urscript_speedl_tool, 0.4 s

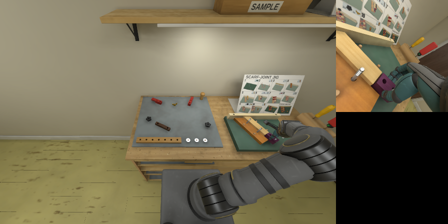R 641 612 337, 0 100 0, 91 0 42, 27, tips 13 19 104, 20 58 105, 6 59 105. Base. Head 0 49. Camera 1545, 0 75 66, 100 0 0

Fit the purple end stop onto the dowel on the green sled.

speedl(in_tool([-0.001, 0.000, 0.022, 0.00, 0.00, 0.02]), a=5)
rq_move(217)
set_thumb([0.000, 0.000, 0.000])
set_index([0.000, 0.000, 0.000])
set_middle([0.000, 0.000, 0.000])
set_base([0.000, 0.000, 0.000])
set_head([0.00, 0.00])
